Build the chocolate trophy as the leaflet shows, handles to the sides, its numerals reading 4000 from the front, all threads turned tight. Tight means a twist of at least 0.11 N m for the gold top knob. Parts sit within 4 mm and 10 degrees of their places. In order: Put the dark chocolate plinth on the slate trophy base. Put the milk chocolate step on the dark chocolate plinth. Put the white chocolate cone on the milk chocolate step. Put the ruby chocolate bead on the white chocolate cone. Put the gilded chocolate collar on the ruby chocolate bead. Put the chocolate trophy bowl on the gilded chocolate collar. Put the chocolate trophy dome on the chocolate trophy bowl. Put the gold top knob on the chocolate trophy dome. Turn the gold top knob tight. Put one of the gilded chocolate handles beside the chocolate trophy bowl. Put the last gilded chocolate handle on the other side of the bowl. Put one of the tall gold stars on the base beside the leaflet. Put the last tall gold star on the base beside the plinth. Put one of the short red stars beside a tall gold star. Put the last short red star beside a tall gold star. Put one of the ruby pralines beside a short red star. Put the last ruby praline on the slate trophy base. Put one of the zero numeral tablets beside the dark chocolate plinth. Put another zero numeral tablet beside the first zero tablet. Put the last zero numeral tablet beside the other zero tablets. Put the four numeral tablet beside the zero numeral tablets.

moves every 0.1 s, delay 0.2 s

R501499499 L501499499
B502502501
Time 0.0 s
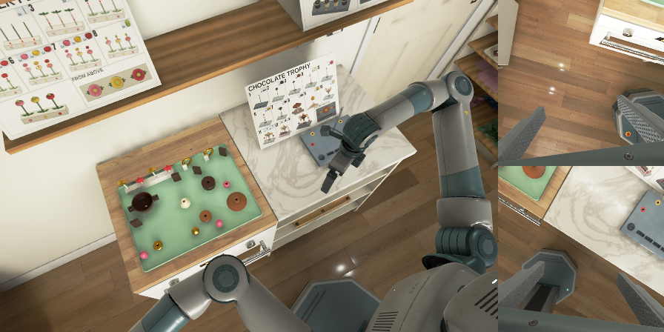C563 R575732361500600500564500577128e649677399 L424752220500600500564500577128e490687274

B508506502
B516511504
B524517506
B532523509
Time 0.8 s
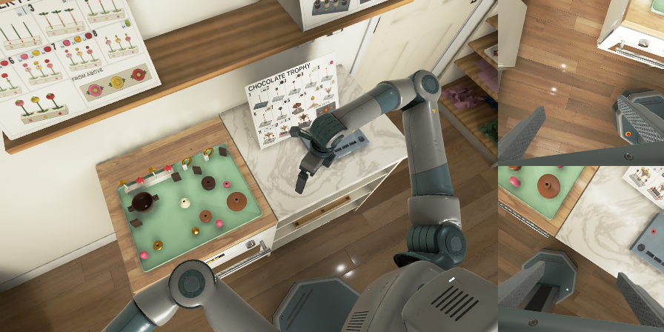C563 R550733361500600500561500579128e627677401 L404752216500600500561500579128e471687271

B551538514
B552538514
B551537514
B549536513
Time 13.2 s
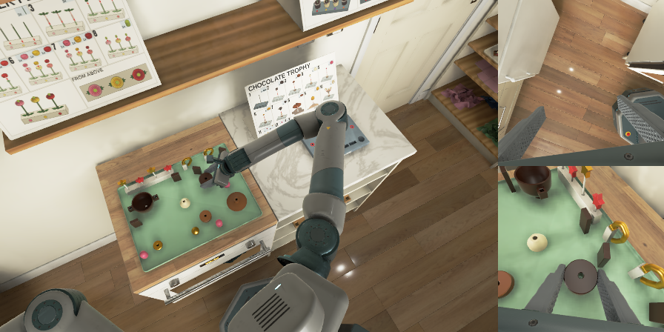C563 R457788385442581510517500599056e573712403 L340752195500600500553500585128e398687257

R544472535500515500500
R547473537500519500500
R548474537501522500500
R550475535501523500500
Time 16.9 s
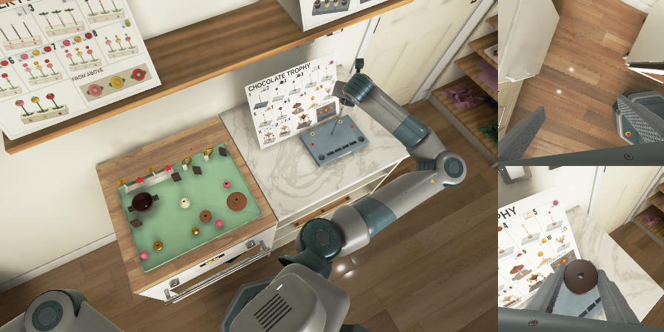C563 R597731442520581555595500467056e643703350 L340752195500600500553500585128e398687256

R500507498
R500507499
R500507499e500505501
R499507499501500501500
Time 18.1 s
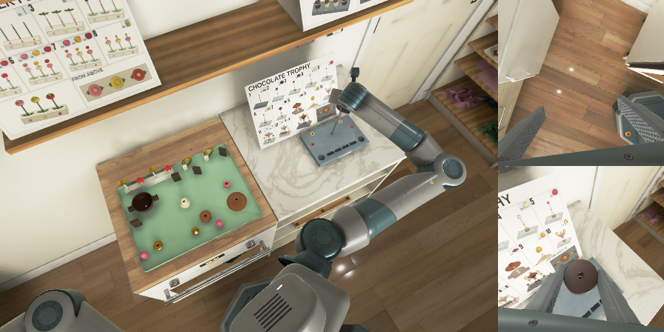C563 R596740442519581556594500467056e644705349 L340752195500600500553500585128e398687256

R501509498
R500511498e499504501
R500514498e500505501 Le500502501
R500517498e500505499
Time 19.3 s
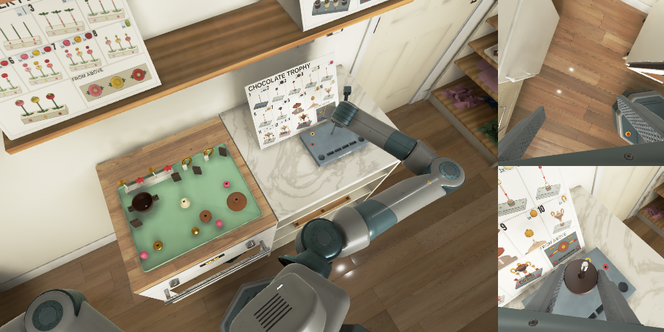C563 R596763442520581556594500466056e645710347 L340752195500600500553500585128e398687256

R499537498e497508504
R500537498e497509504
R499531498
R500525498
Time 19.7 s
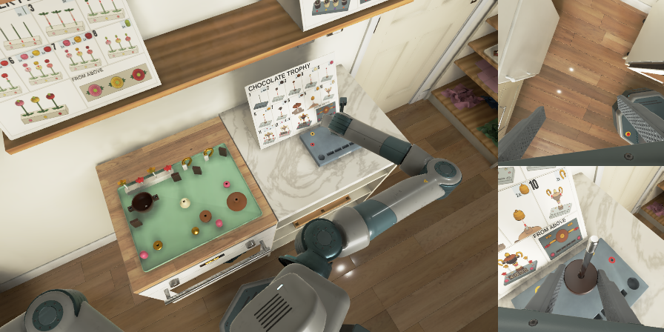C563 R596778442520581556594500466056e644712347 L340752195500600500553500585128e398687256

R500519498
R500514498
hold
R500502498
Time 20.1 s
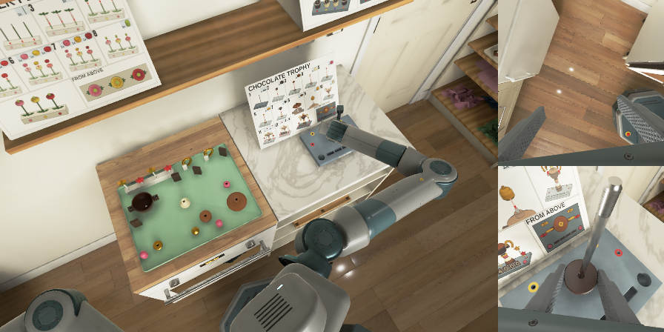C563 R596788442520581556594500467056e644714348 L340752195500600500553500585128e398687256

hold
hold
R500499498500500500510
hold
hold
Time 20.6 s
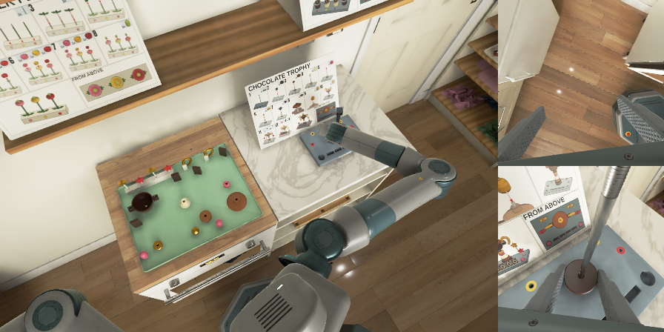C563 R596790442519581556594500467056e643715349 L340752195500600500553500585128e398687256

hold
hold
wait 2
R497495489e501503497
R493492479e504501493
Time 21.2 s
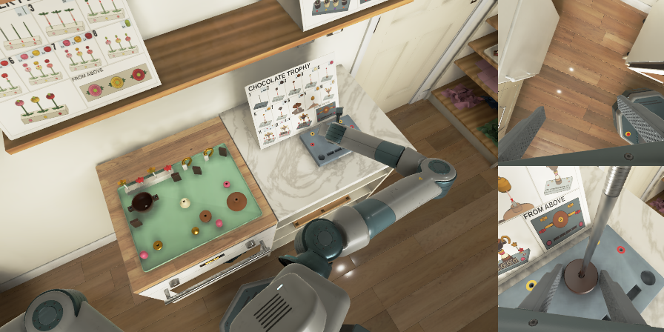C563 R596790442519581556594500467066e643715349 L340752195500600500553500585128e398687256

R487489466e505501490
R480488457499500500500e504498493
R470489452496499500500e499498502
R463492450492499500500e493496514
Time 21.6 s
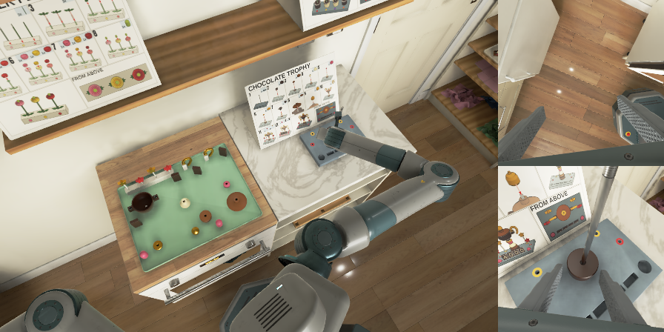C563 R593788434520581556594500467066e645715346 L340752195500600500553500585128e398688256

R456494450488498499500e486496527
R453495451484497499500e480495536
R451496451482496499500e474497542
R450497452481496500500e470495545
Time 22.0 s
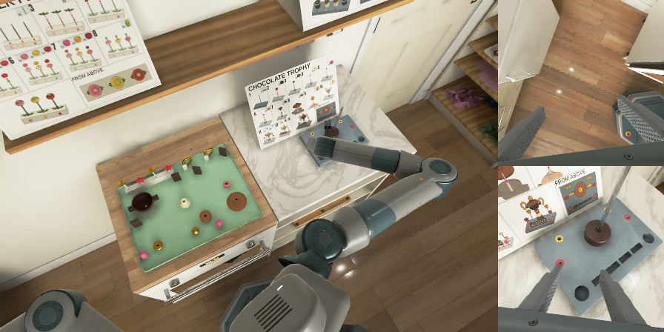C563 R579785417519586548595497469066e644714349 L340752195500600500553500585128e398687256

R449497452481495500500e465495547
R448496453481495500500e462496548
R447497454480495500500e457496549
R446497455480495500500e453494549
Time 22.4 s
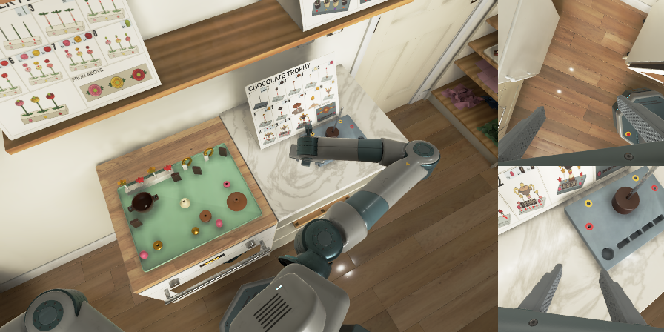C563 R561785401517594530596491475066e634712363 L340752195500600500553500585128e398687257

R445497456480495501500
R444497458481495501500
R443497459481496502500
R442497461481496502500
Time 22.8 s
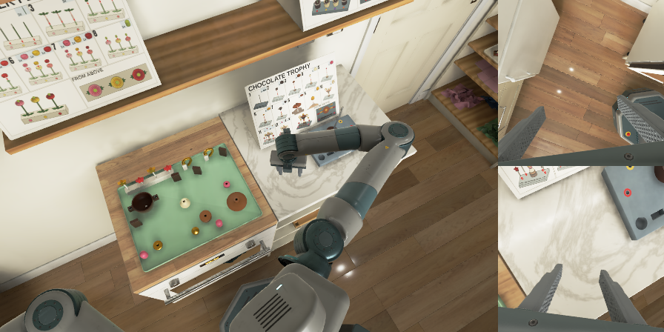C563 R542784387515599508598487484066e619710380 L340752195500600500553500585128e398687257

R441497462481496503500
R440497463481495503500
R439497465481495504500
R438497466481496504500e438492521
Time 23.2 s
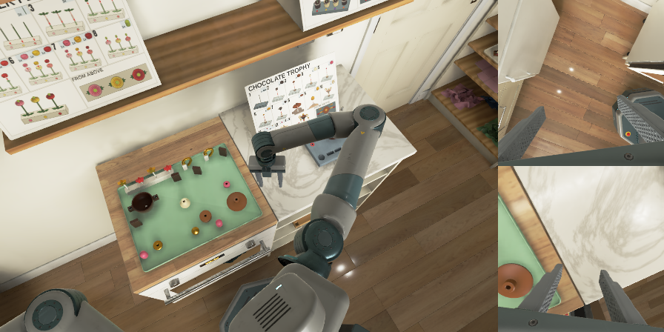C563 R522783374513598487599486492066e599706394 L340752195500600500553500585128e398687257

R438497468481496504500e437493518
R437497469481496505500e438496515
R437498470481496505500e438499511
R437498470482496505500
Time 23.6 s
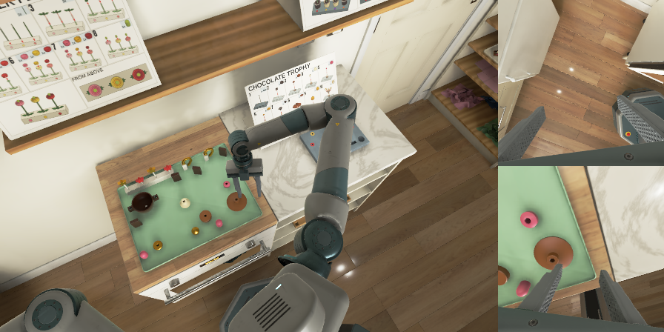C563 R500783363511594466599489501066e577703402 L340752195500600500553500585128e398687257

R437499471483497505500
R437499471484497505500
R440501473487498505500
R446503476491499504500e447509497
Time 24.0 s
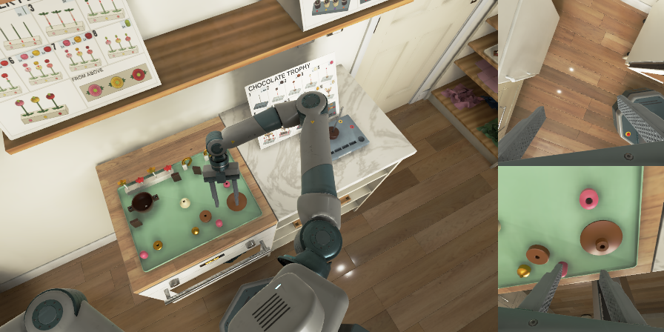C563 R478782353508585447600495507066e556704406 L340752195500600500553500585128e398687257

R459509482495500503500
R474513489
R487511494
hold
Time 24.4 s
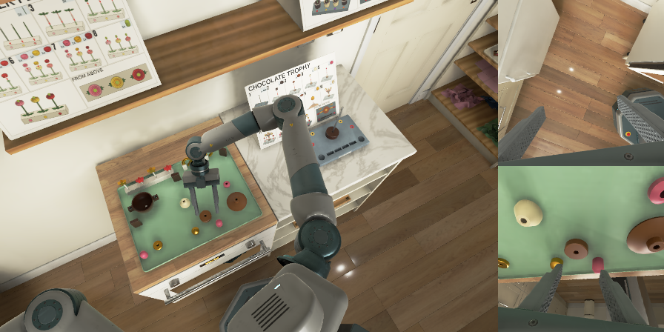C563 R461785346507579439600499510066e538707406 L340752195500600500553500585128e398687257

hold
hold
hold
R501509499
R501518500
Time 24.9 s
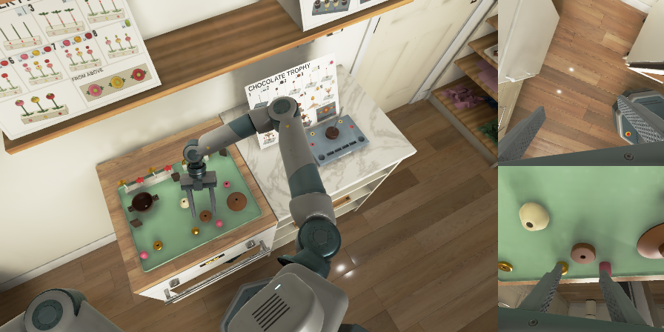C563 R458787345506579439600500509066e534709405 L340752195500600500553500585128e398687257

R501524500
R500522500
R500515499
hold
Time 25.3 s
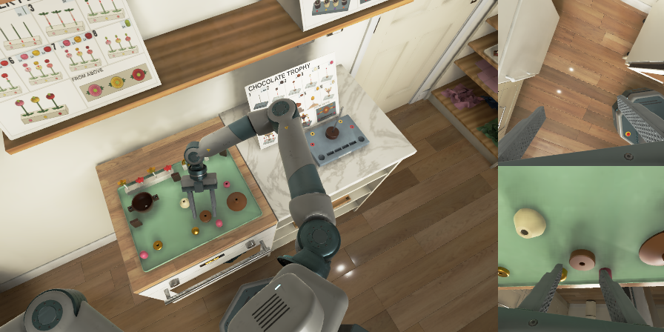C563 R458792346506579439600500509066e534712405 L340752195500600500553500585128e398687256

hold
R501499499500500500493
hold
R501499499500500500493
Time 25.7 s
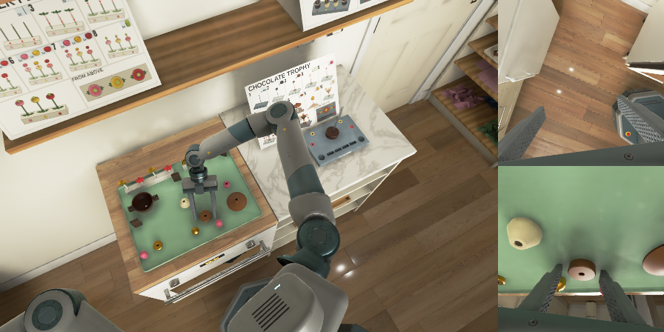C563 R458796346506579439600500509066e533714405 L340752195500600500553500585128e398687257

hold
R501499499500500500493
hold
R501499499500500500493
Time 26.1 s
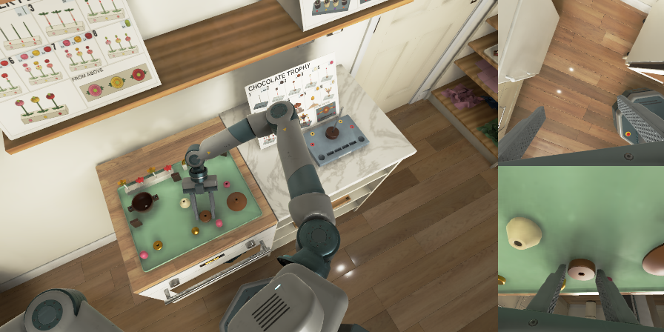C563 R458796346506579438600500509054e533714405 L340752195500600500553500585128e398687257

hold
hold
hold
R500499499500500500493
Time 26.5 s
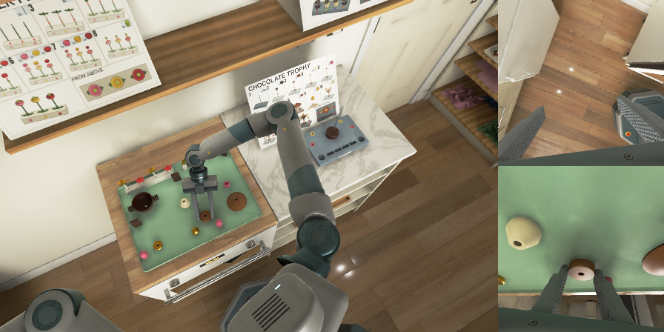C563 R458796346506579438600500509046e533714405 L340752195500600500553500585128e398687257

R500498499
R500492499
R501485500
R506478502
R512475506
R522474513500501500500e526484504
R533475520500503500500e539486504
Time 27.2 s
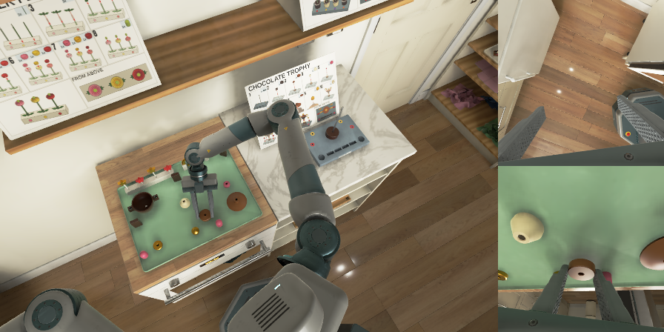C563 R459792346506579438600500509045e534712405 L340752195500600500553500585128e398687257

R541475527500507500500e555487503
R546475530500512499500
R548475532500516499500
R548477532500519499500
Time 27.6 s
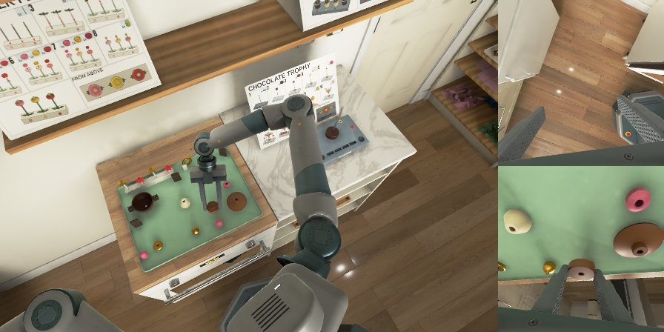C563 R469783352503579439600500505045e548707406 L340752195500600500553500585128e398687257

R548478533500520500500
R548479533499521500500
R548479533499521500500
R548479533500521499500
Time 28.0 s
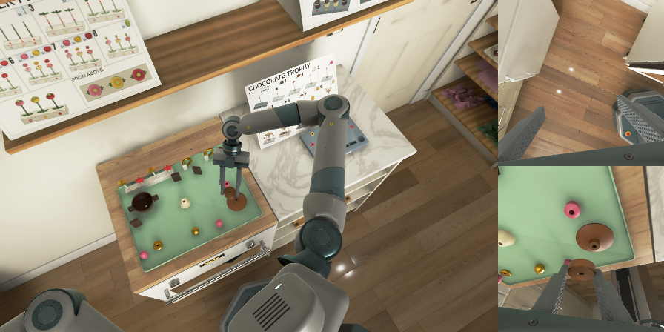C563 R486775364490579440599500483045e576705402 L340752195500600500553500585128e398687257

R548479534500521499500
R548479534500521500500e559507465
R549480534500521500500e555511463
R549480534500521500500
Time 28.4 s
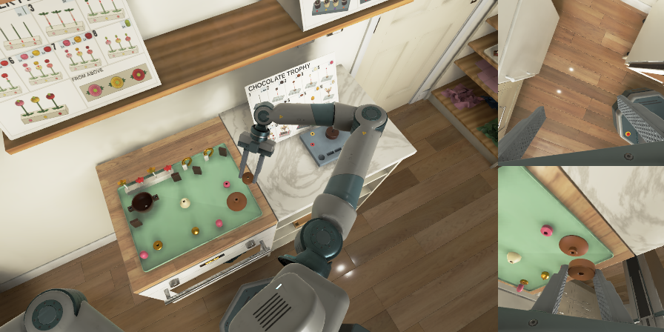C563 R503768376474579444591500458045e602706392 L340752195500600500553500585128e398687256

R549480535500521499500
R549480535500522499500
R549480535500522499500
R549479535500521500500e529505469
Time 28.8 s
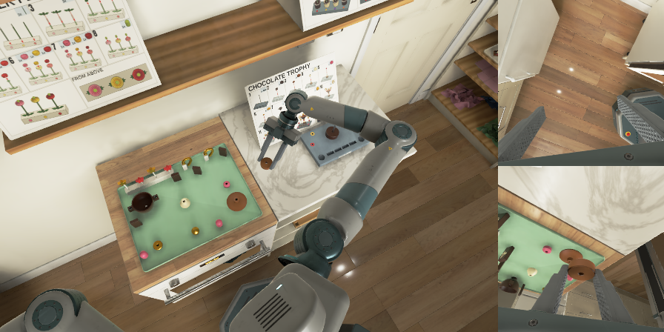C563 R520761389460578453577500436045e621709378 L340752195500600500553500585128e398687256

R549479536500521500500e523506473
R550479536500521500500e520505475
R550479536500522500500e518503476
R550480536500522500500e516500478
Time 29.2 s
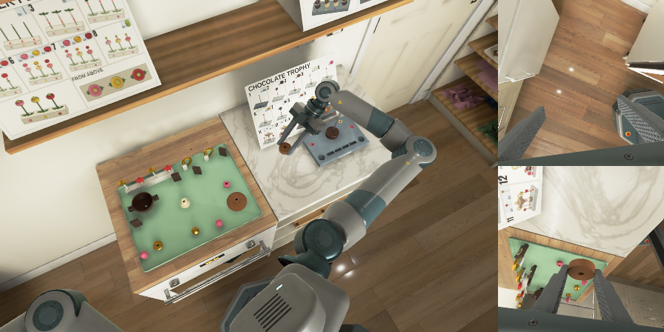C563 R538754402449578465557500418045e633711366 L340752195500600500553500585128e398688256

R550479536500521499500e513500481
R550480536501521499500
R550480536501521499500
R551480537500521500500
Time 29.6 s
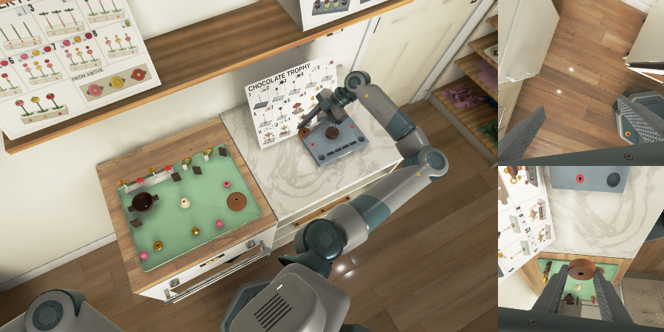C563 R556747415441578479533499406045e639712357 L340752195500600500553500585128e398687256

R551480537500520500500e504495493
R552481536501519500500
R550483534501515499500
R545487531501510499500
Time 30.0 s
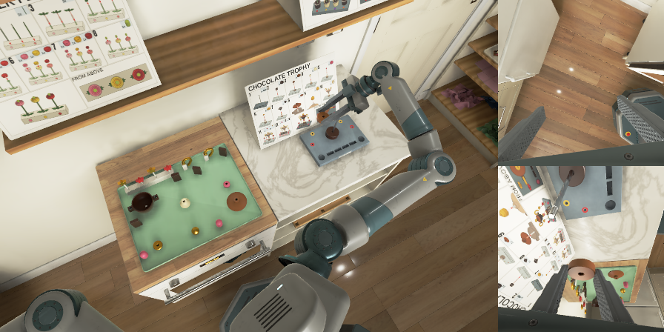C563 R574740428438578494508499400045e641710353 L340752195500600500553500585128e398687256

R533496523
R522505515
hold
R504503501
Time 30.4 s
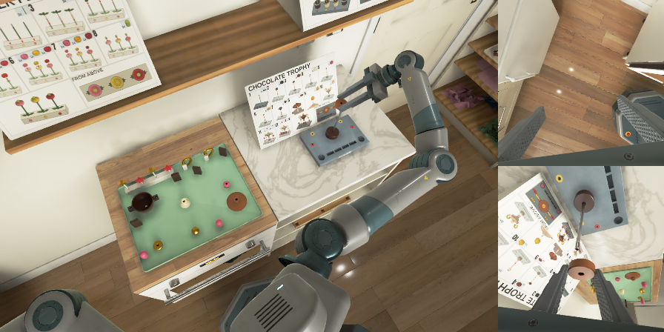C563 R591736439438578504494500400045e640707355 L340752195500600500553500585128e398687256

R501500499500500500500
hold
hold
R500502499
